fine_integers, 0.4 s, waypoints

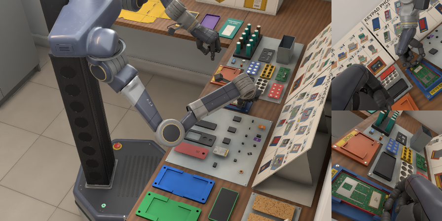R 529 -41 776, -12 7 -99, 41 91 1, 0, tips 17 35 106, 19 55 108, 7 44 69, -10 41 61, -22 40 55. L 410 116 881, 27 -14 -95, -85 42 -30, 0, tips 21 -44 81, 17 -48 124, 6 -44 74, -10 -40 66, -22 -38 59. Base. Camera 439 -1351 1992, -11 72 -69, 99 10 -6
52870,-4081,77613,-6274,-29398,-647,0,1728,3482,10647,1871,5468,10800,655,4376,6865,-972,4091,6120,-2164,4040,5533,41040,11623,88119,-15584,25084,-3918,0,2113,-4443,8060,1722,-4767,12433,619,-4351,7439,-990,-4015,6604,-2239,-3837,5944,0,0,0

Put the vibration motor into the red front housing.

52874,-4086,77611,-6274,-29397,-647,328,1724,3156,10633,1873,5763,10790,647,4374,6853,-978,4104,6100,-2129,4018,5555,41044,11639,88115,-15582,25083,-3910,0,2109,-4451,8067,1737,-4686,12412,603,-4344,7444,-991,-4015,6658,-2238,-3838,5937,2,-2,0
